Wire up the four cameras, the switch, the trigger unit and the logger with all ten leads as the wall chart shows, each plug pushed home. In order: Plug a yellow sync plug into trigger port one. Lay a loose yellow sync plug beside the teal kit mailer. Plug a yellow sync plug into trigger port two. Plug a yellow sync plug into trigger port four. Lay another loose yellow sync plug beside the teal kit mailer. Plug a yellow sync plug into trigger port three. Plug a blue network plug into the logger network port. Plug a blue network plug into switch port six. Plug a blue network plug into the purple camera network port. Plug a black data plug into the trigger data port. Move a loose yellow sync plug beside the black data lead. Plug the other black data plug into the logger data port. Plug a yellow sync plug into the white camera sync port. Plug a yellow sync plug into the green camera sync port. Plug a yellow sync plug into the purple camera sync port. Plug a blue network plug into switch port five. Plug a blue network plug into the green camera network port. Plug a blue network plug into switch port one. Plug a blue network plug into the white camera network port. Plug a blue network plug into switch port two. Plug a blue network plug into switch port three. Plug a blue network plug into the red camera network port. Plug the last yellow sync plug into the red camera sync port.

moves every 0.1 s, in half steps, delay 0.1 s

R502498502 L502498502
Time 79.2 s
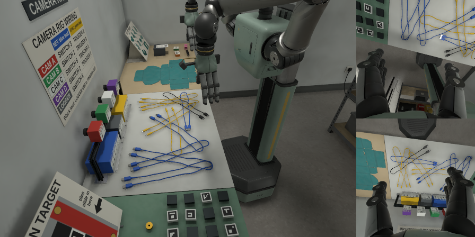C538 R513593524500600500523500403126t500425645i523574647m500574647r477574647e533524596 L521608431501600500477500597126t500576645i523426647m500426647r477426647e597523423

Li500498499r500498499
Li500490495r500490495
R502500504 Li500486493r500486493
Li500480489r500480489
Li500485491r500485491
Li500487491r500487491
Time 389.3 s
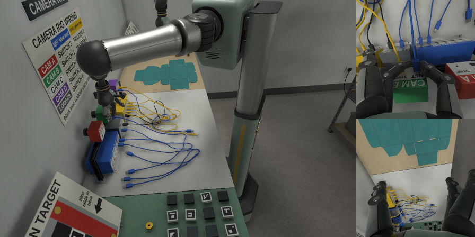C538 R473615604501600499600499497126t500424645i523602629m500574647r477602629e542523621 L413654457501600501484501401014t500517645i523411640m500485647r477423645e441556394

L564464478t500504500i500494496m500495500r500489495e522476469
L560486450500498500500i500495496r500486492
L545512422500494500500t500502501i500490492r500486492
L537524407r500487491
L533526407500496500500i500492493m500499500r500490493
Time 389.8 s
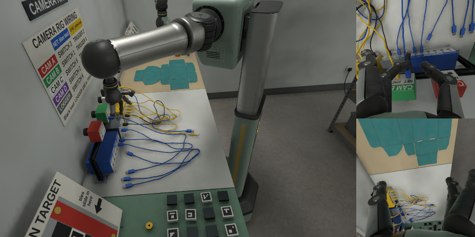C538 R474614604500600499600500497126t500424645i523602629m500574647r477602629e542522621 L426648447500600501486501401021t500520644i523408638m500481646r477408637e451554381

L533530409498494500500i500495496
L535536413r500497497
L529548426500496500500
L526566434500496500500i500496496
L523576441498496500500r500499499
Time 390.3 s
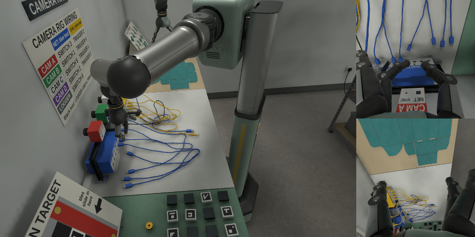C538 R473614604500600499600500497126t500424645i523602629m500574647r477602629e542522621 L434658423500600501490501401023t500521645i523401632m500480646r477399630e470558365

L519576443i500497497
L518568451500498502500
L519558457
L514544468500498502500
L509530479
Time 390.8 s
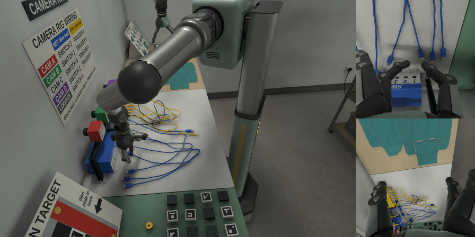C538 R473614604501600500600499497126t500424645i523602629m500574647r477602629e542522621 L439678409500600500492500400023t500521645i523401632m500480646r477398629e476560362

L507514489
L502502498500500500500i500496496
hold
hold
hold
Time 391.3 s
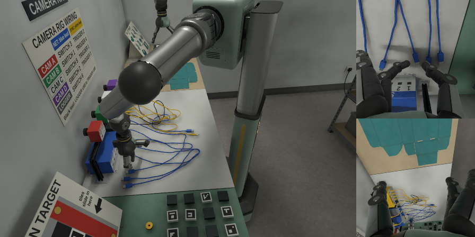C538 R473614604501600500600499497126t500424645i523602629m500574647r477602629e542522621 L440682406500600500493500400023t500521645i523401632m500480646r477398629e476560362

hold
L502516502500498500500
L500532502
L500536502
L500530502500498500500
L502524502
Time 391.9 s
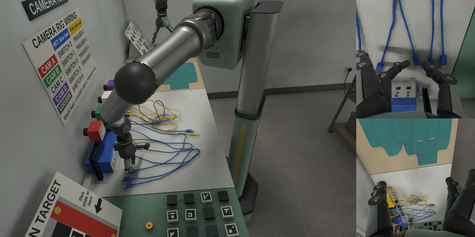C538 R473614604500600500600500497126t500424645i523602629m500574647r477602629e542522621 L440687406500600500494500400023t500521645i523401632m500480646r477398629e472561364

L502522502
L502518502
L502516500
hold
hold
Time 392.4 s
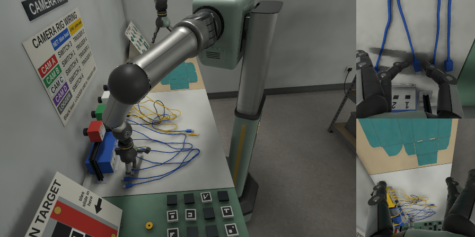C538 R473614604500600500600500497126t500424645i523602629m500574647r477602629e542522621 L440693406500600500495500400023t500521645i523401632m500480646r477398629e467563367

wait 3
Lt500497500i500497497m500503500
Lt500495500m500504500
Lt500495500m500504500
Lt500495500m500504500
Lt500495500m500504500
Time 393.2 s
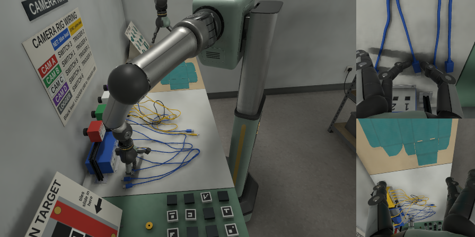C538 R473614604501600500600499497126t500424645i523602629m500574647r477602629e542522621 L440694406500600500495500400017t500518645i523401633m500483646r477398629e467563367

Lt500498499m500504499
Lt500493497i500498499m500512495r500504503
Lt500488494i500502501m500520491r500506505
L500492502t500486494i500505504m500521490r500506505
L500476502t500486494i500506505m500521490r500506505
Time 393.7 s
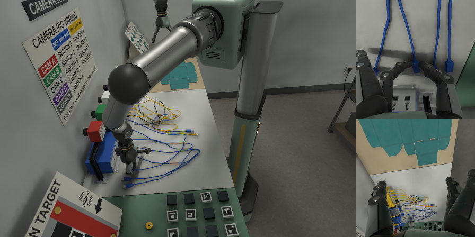C538 R473614604501600500600499497126t500424645i523602629m500574647r477602629e542522621 L440694406500600500495500400012t500515644i523402633m500486646r477401632e467563367

L495466507500502500500t500489496i500507505m500518493r500506505
L484466514500506500500t500493498i500507505m500511496r500507504
L470476520500508500500t500495498m500509497r500507504
L465484523498510500500t500494498i500505503r500507504
L466494518498508500500i500503502r500507504
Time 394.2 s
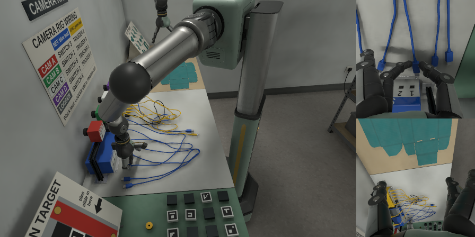C538 R473614604500600500600500497126t500424645i523602629m500574647r477602629e542522621 L437688408500600500492500400012t500515645i523410639m500486646r477410638e468562367

L473500511i500502501r500507504
L486502502i500502501r500507503
Lr500506503
hold
L502498500i500502501
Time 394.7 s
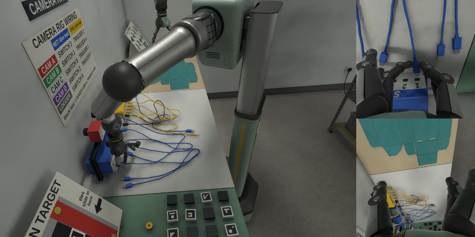C538 R473614604501600500600499497126t500424645i523602629m500574647r477602629e542522621 L430687411500600500487500401012t500515645i523415642m500486646r477421644e464563370

hold
hold
Li500502501
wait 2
L500498500
L496500500502502500500
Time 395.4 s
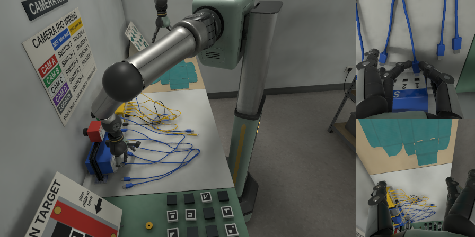C538 R473614604501600500600499497126t500424645i523602629m500574647r477602629e542522621 L430687411500600499488499401012t500515645i523418644m500486646r477423645e464563370

L492500501502504500500
L490500501502504500500
L490500501502504500500
L490500499
L492498499
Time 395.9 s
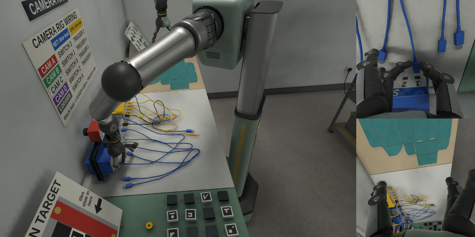C538 R473614604501600500600499497126t500424645i523602629m500574647r477602629e542522621 L427688411501600501485501401012t500515645i523418644m500486646r477423645e463563371

L492498501
L492498501
L492498501
L490500501i500501500m500511496
Lt500492497m500513495
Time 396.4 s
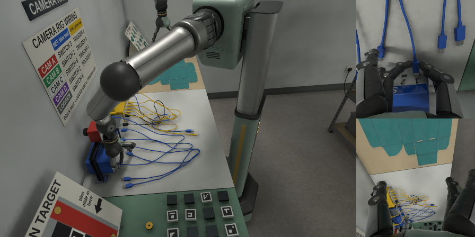C538 R473614604500600500600500497126t500424645i523602629m500574647r477602629e542522621 L425688411501600501485501401012t500515645i523418644m500486646r477423645e461564372

Lt500490496i500502501m500515494
Lt500489496i500503501m500517493
Lt500487495m500519492
Lt500486494m500520490
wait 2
Lt500483492m500524488r500499499
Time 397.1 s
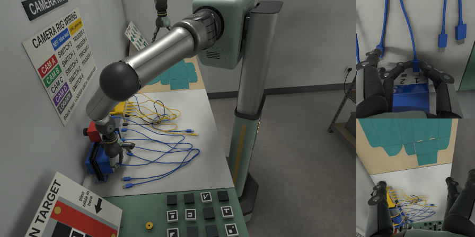C538 R473614604500600500600499497126t500424645i523602629m500574647r477602629e542522621 L424689411501600501485501401010t500515645i523422645m500487646r477423645e461564372

L498496502t500476487i500499500m500534479
L494496503t500475487m500535478
L488496503t500475487m500536478
L485496506i500501500r500500501
L483494508
L483494508
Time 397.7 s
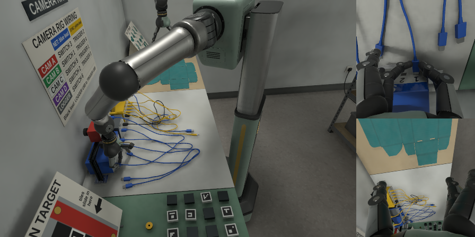C538 R473614604500600500600500497126t500424645i523602629m500574647r477602629e542522621 L423688411501600501485501401009t500514644i523422645m500487646r477422644e460564373

L479496507
L477496507
L473494507
hold
hold
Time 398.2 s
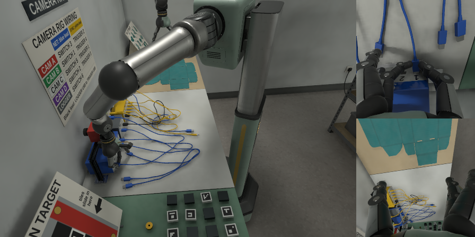C538 R474614604500600500600500497126t500424645i523602629m500574647r477602629e542522621 L421688411502600501485501401009t500514644i523422645m500487646r477422645e459564374

hold
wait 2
L488498503
L494500501t500481491m500528485
L496500500t500493497m500511496
L498498500t500501500m500500501
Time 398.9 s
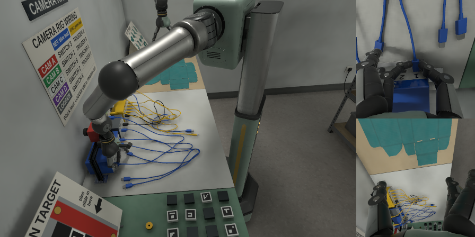C538 R473614604500600499600500497126t500424645i523602629m500574647r477602629e542522621 L421688411502600501485501401010t500514644i523422645m500487646r477422645e459564374

Lm500499500
L500496500m500501500
L508482501m500501499
L518464502t500501500m500499499
L539450507t500504500m500497499
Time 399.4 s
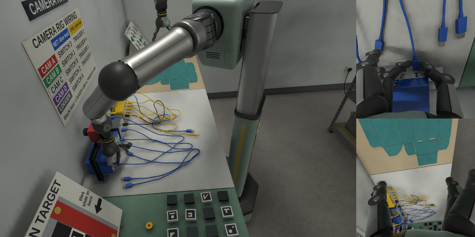C538 R473614604501600500600499497126t500424645i523602629m500574647r477602629e542522621 L421687411501600501484501401014t500516644i523422645m500484647r477422645e461563372

L556442511500504500500i500489494m500496500r500489494
L545434521500516500500t500504500i500483491r500486492
L524428531500528500500i500485491m500498501r500486492
L513428539498534498500i500488491r500487491
L509436543498536498500i500491493r500490492
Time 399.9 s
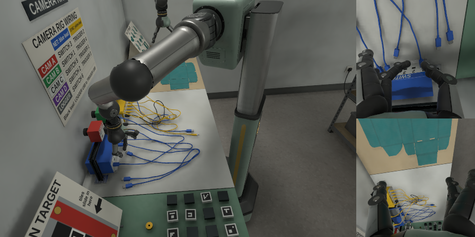C538 R474614604500600500600500497126t500424645i523602629m500574647r477602629e542522621 L430672415500600501477501403021t500520645i523410639m500482646r477411640e470560365

L510466545498534500500i500493494m500499500r500495496
L512500547500534500500i500496497r500496497
L512532547500534500500i500498498
L511554541498534500500r500496496
L507566527500528500500
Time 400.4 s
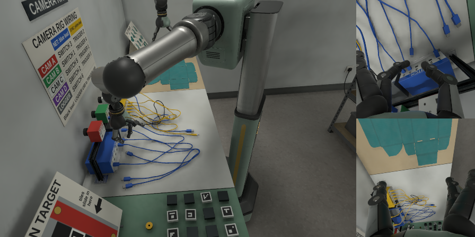C538 R473614604500600500600500497126t500424645i523602629m500574647r477602629e542522621 L433665428500600500444501417023t500521644i523398630m500480647r477401632e464560370

L504568514500520500500r500496496e467516528
L502556504500514502500r500496496e478512519
L502536500500508502500r500496496e484508516
L504518500500504500500e493504505
Le496502502
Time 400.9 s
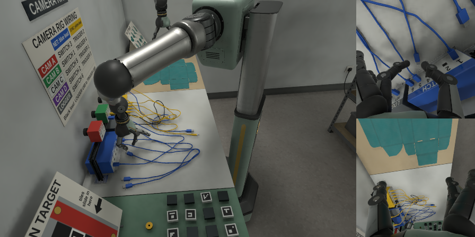C538 R473614604501600500600499497126t500424645i523602629m500574647r477602629e542523621 L434681432501600500430500429023t500521644i523398629m500480647r477401632e456564377

L502498500
hold
Lr500496496
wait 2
L500516500500502502500
L498532498r500496496
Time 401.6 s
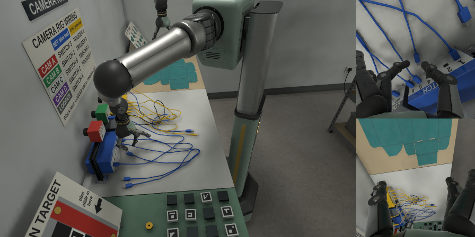C538 R473614604500600500600499497126t500424645i523602629m500574647r477602629e542523621 L434682432501600500429500429023t500521644i523398629m500480647r477402633e456564377

L498536498
L498530500502502502500
L500526500
L502522500r500496496
L502518500
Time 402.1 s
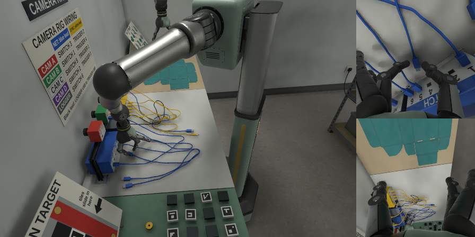C538 R473614604501600500600499497126t500424645i523602629m500574647r477602629e542523621 L433691431500600501428500430023t500521644i523398629m500480647r477402633e453568379

L502514500500500500500
L502508500r500494494
L502502500
Lr500496496
Lr500496496
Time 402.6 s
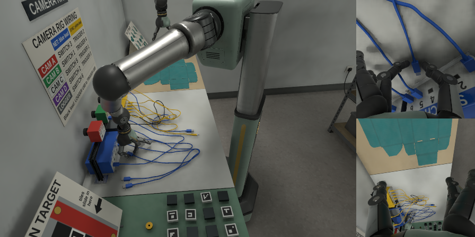C538 R473614604500600500600499497126t500424645i523602629m500574647r477602629e542523621 L433694431500600501428500430023t500521644i523398629m500480647r477401633e452569381

hold
Lr500496496
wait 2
Lt500498500m500503500
Lt500496500m500505500
hold
Lt500496500m500505500
Lt500496500m500505500
Lt500501500m500502499
Lt500495498i500502502m500509496r500497497
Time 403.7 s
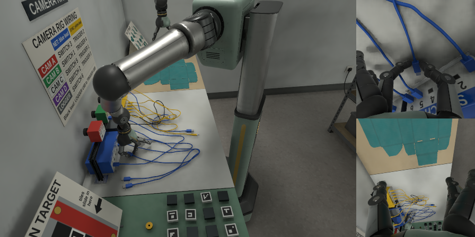C538 R473614604500600500600499497126t500424645i523602629m500574647r477602629e542523621 L433694431500600501428500430015t500517645i523398629m500485647r477402633e452569381

Lt500490496i500504503m500517492r500501500
Lt500486494i500506505m500521490r500503503
Li500506505m500519491r500504503
L502488500t500486494i500506505m500519491r500504503
L502470500i500507505
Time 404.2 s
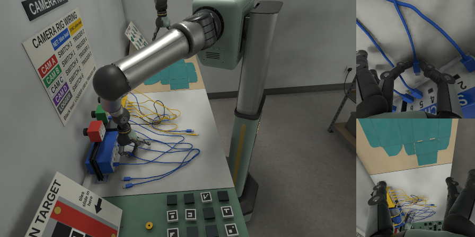C538 R473614604500600500600499497126t500424645i523602629m500574647r477602629e542523621 L433694431500600501428500430011t500516644i523403634m500487645r477406637e452569381

L502452500t500487495i500507504r500504503
L504440500i500507504
L504424500500498500500i500507504
L504408500500496500500i500506503
L512400502500494500500i500506503
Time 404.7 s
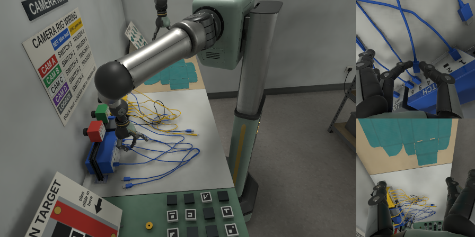C538 R473614604501600500600499497126t500424645i523602629m500574647r477602629e542523621 L433681431499600501428500430011t500516644i523413640m500487646r477411640e457564375

L531404508500494498500i500505503
L559432517498492498500
L586476524498488498500i500504502
L598512528500488500500
L600534528500490500500e478510519
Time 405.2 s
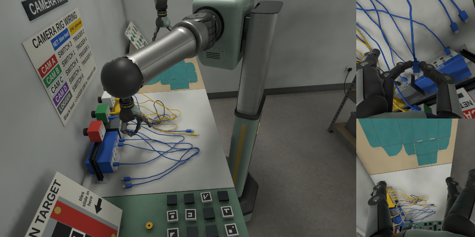C538 R473614604500600500600500497126t500424645i523602629m500574647r477602629e542523621 L444662434499600500434500425011t500516644i523420644m500487646r477411640e463560370

L593542535500490498500
L581544548500488498500
L569536566500488500500
L549518587502488500500
L539504600502486500500e412530634
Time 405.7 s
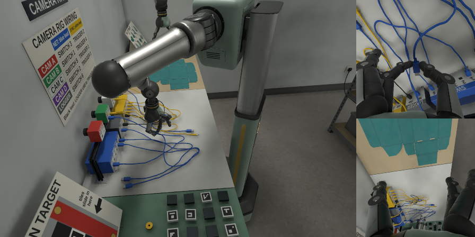C538 R473614604500600500600499497126t500424645i523602629m500574647r477602629e542523621 L467672446499600500442499418011t500516644i523422645m500487646r477411640e451567382

L537498604500486500500
L533496603500488500500
L531498603500488498500
L525498604500488498500e472502649
L513498605502486500500e481480637
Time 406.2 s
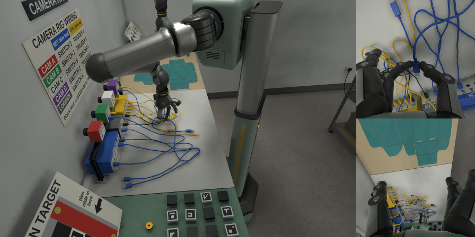C538 R473615604501600499600499497126t500424645i523602629m500574647r477602629e542523621 L475673471500600500451500413011t500516644i523422645m500487646r477411640e432575422

L497496605502486502500
L489492602500486500500e500476599
L470478580500486500500e498456565
L441462542502486500500e494450503
L418450506502486500500e490450453
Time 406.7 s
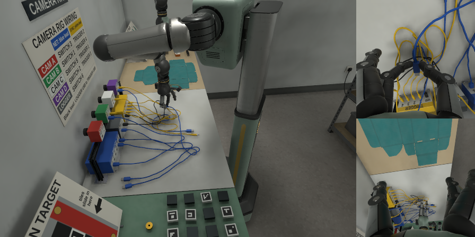C538 R473615605500600499600500497126t500424645i523602629m500574647r477602629e542522621 L476672499500600500463500407011t500516644i523422645m500487646r477411640e430568452

L413446479502486500500e491452427
L411444467502488500500e497454424
L413446466502488500500e503456429
L411450469500488500500
L409458467500488500500
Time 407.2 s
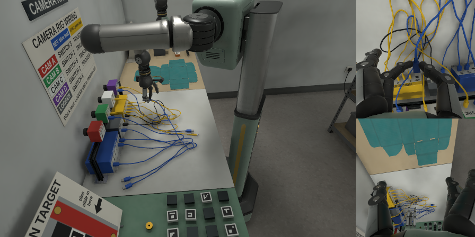C538 R473614604500600500600500497126t500424645i523602629m500574647r477602629e543523621 L451657498500600501476501403011t500516644i523422645m500487646r477411640e429554434

L411474469500488502500
L418500470500488502500
L431512476500492500500
L444508485500496500500
L455502492
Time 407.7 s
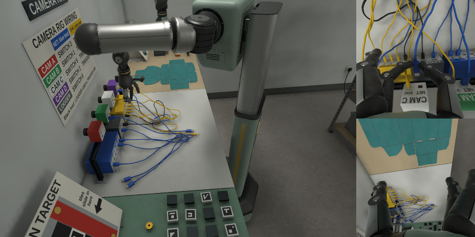C538 R473614604500600500600500497126t500424645i523602629m500574647r477602629e543523621 L428653490500600501486501401011t500516644i523422645m500487646r477411640e430552422

L467500496
L480498499
L492498499500500502500
Le497494508
hold
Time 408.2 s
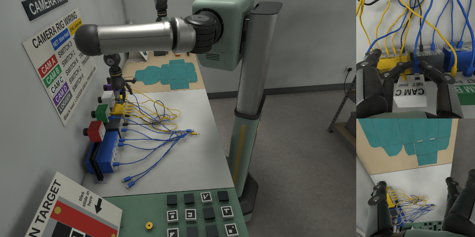C538 R473614604500600499600500497126t500424645i523602629m500574647r477602629e543523621 L419654489499600501487501401011t500516644i523422645m500487646r477411640e430552421

hold
hold
hold
hold
hold
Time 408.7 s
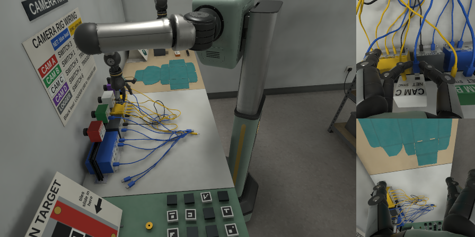C538 R473614604500600499600500497126t500424645i523602629m500574647r477602629e542522621 L419654489499600501487501401011t500516644i523422645m500487646r477411640e430551422

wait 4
L500498500
L496500499
L492502499500500498500
L490504499
L490502499502500498500
L492500497
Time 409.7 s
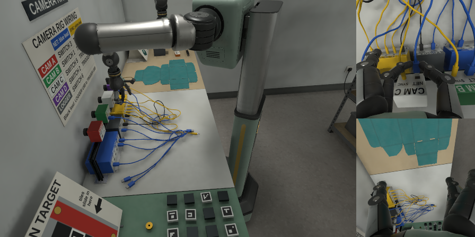C538 R473614604500600499600500497126t500424645i523602629m500574647r477602629e542522621 L418654489500600501487501401011t500516644i523422645m500487646r477411640e430552423

L492498497
L492498497
L492500499
L492500499t500486494m500519492
L490500499
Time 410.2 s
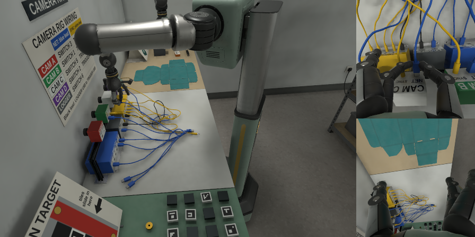C538 R473614604500600499600500497126t500424645i523602629m500574647r477602629e542522621 L415655489501600502487502401011t500516644i523422645m500487646r477411640e430552422

hold
L494500499
hold
hold
hold
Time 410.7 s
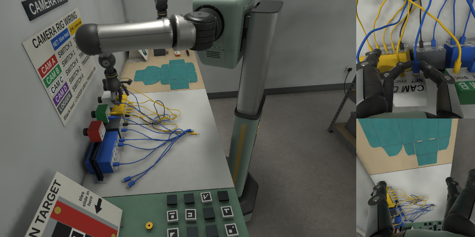C538 R474614604500600499600500497126t500424645i523602629m500574647r477602629e542522621 L414655489501600502486502401010t500515644i523422645m500487646r477411640e430552423

hold
Lt500484493i500499500m500524489
Lt500477488m500534480r500499499
L490496501t500476488m500535479
L488496503t500476487i500501500m500536478
L486496504r500498499
L484496502m500535479
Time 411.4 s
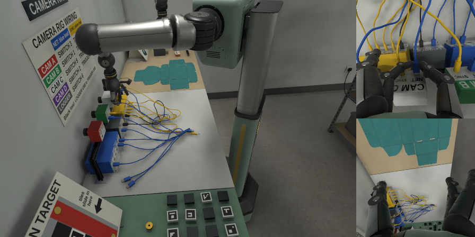C538 R473614604500600499600500497126t500424645i523602629m500574647r477602629e542522621 L413655489501600501487502401009t500515644i523421645m500487646r477414642e430552423

L482496502
L480496502
hold
Lt500477488m500536477
hold
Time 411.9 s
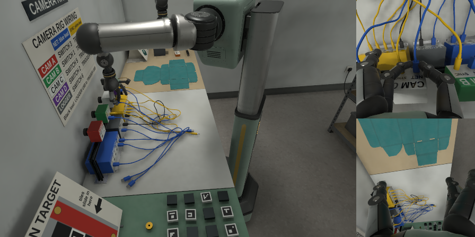C538 R474614604500600499600500497126t500424645i523602629m500574647r477602629e542522621 L412655489502600501487501401009t500515643i523422645m500487646r477412641e430552424

hold
hold
hold
hold
hold
R501504492500508500500t500504500m500496500 L492498501
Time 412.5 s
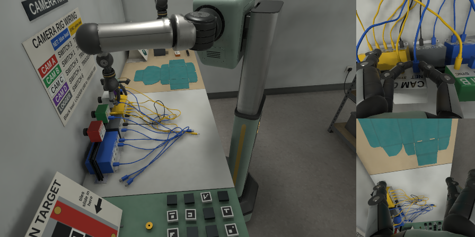C538 R474614604500600499600500497126t500424645i523602629m500574647r477602629e542522621 L412655489502600501487501401009t500515643i523422645m500487646r477412641e430552424

R504510483500518500500t500507500m500493500 L492498499t500482492m500529485
R505516477500526500500t500509499m500491499 L494498499t500494498m500511496
R505518473500532500500t500510499m500490499 L496498500t500501500m500501500
R506520471500536500500t500509499m500490499 Lm500500499
R506520471500536500500t500508500m500490500 L498496500t500499499m500501499
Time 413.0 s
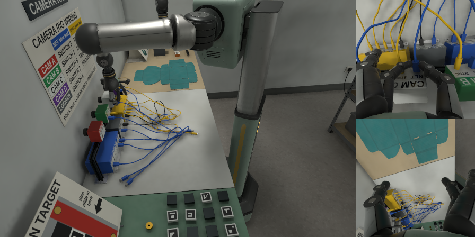C538 R474618600500600499598500479112t500434645i523602629m500563647r477602629e541524622 L412655489501600501487502401012t500516644i523422645m500486646r477412641e430552423

R508520471500534500500t500507500m500490500 L510480499500500500500t500499499
R510518470500534500500t500506500m500489500 L522462499t500501500i500498499m500499500
R511518472500534500500t500507499m500489500 L536448501500506500500t500505500i500495498m500494500r500497498
R509518473500534500500t500507499m500489500 L542446501500512500500t500510501i500488494m500489501r500494496e506456497
R507518475500530500500t500508500m500489500 L527452503500522500500t500513501i500486492m500487501e505450509
